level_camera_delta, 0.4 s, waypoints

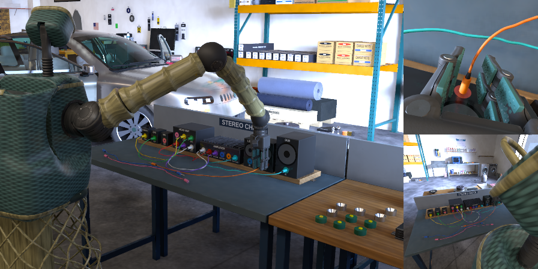R 281 644 2206, 4 100 4, -74 0 67, 30. Camera 711, 0 22 98, 100 -1 0

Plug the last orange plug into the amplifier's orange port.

R427472507499478500500
